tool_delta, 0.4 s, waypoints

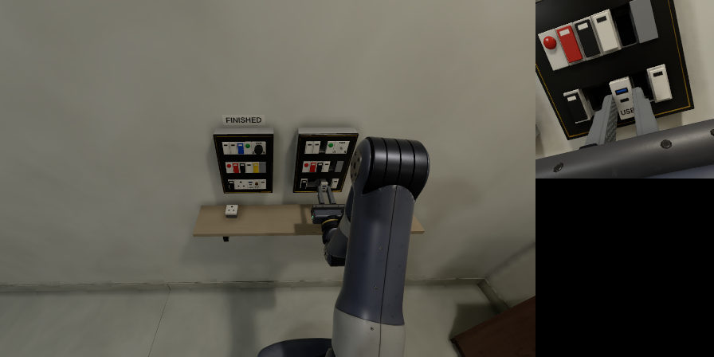R 199 502 540, -1 -17 98, 100 0 1, 21. Base. Camera 1459, 0 64 77, 100 0 0

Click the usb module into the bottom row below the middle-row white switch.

R497500519500500500491 B500500500
